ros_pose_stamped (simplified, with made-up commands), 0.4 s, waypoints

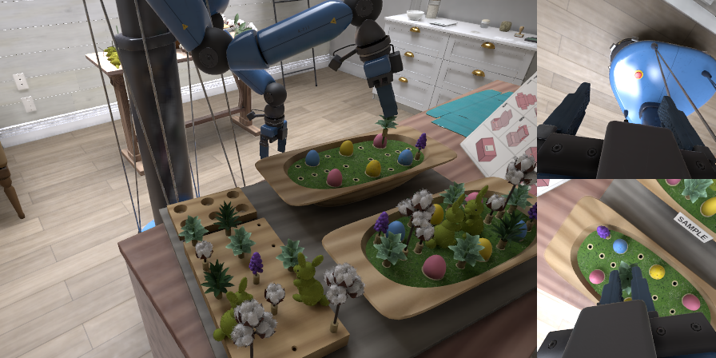R 609 72 1018, 39 14 -91, 35 -94 0, 16. L 198 220 682, 0 0 -100, 0 -100 0, 94. Base. Camera 826 -700 1339, -47 68 -57, 81 59 2
right_pose: {position: {x: 0.6090, y: 0.0722, z: 1.0184}, orientation: {x: -0.962, y: -0.171, z: -0.212, w: 0.038}}
right_gripper: {position: 0.0164}
left_pose: {position: {x: 0.1977, y: 0.2202, z: 0.6817}, orientation: {x: -1.000, y: 0.000, z: 0.001, w: 0.000}}
left_gripper: {position: 0.0940}
base: {forward: 0.0000, left: 0.0000, turn_left: 0.000}

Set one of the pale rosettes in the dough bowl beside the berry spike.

right_pose: {position: {x: 0.6413, y: 0.1561, z: 1.0041}, orientation: {x: -0.959, y: -0.182, z: -0.213, w: 0.042}}
right_gripper: {position: 0.0146}
left_pose: {position: {x: 0.1978, y: 0.2202, z: 0.6818}, orientation: {x: -1.000, y: 0.000, z: 0.001, w: 0.000}}
